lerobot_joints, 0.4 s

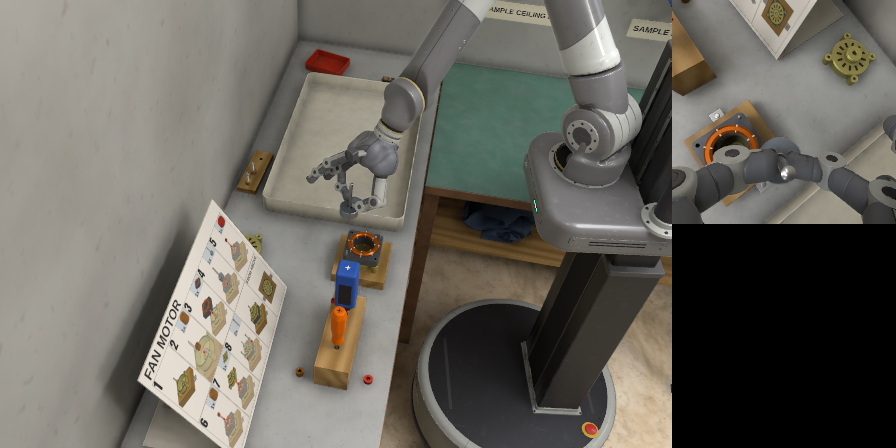R joints 47 29 41 133 24 4 7, 548 6 174, 41 25 -88, 67 -74 9, 2, tips 0 -15 158, 30 95 176, 0 10 159, -30 99 175. Torso joints 854. Camera 572 1062 1255, 0 -67 -74, -100 -4 3
{"j1.pos": 47.2, "j2.pos": 29.2, "j3.pos": 41.0, "j4.pos": 133.4, "j5.pos": 24.4, "j6.pos": 3.8, "j7.pos": 7.2, "grip.pos": 2, "thumb_x.pos": 0.0, "thumb_y.pos": -15.5, "thumb_z.pos": 157.8, "index_x.pos": 30.3, "index_y.pos": 94.8, "index_z.pos": 176.2, "middle_x.pos": 0.0, "middle_y.pos": 10.2, "middle_z.pos": 159.3, "ring_x.pos": -30.3, "ring_y.pos": 99.2, "ring_z.pos": 174.8, "t1.pos": 854.1}

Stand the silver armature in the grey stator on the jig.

{"j1.pos": 48.6, "j2.pos": 32.9, "j3.pos": 45.6, "j4.pos": 138.2, "j5.pos": 22.8, "j6.pos": -1.3, "j7.pos": 4.8, "grip.pos": 0, "thumb_x.pos": 0.0, "thumb_y.pos": -8.9, "thumb_z.pos": 154.4, "index_x.pos": 30.3, "index_y.pos": 94.5, "index_z.pos": 176.3, "middle_x.pos": 0.0, "middle_y.pos": 0.2, "middle_z.pos": 153.5, "ring_x.pos": -30.3, "ring_y.pos": 98.8, "ring_z.pos": 175.0, "t1.pos": 854.1}
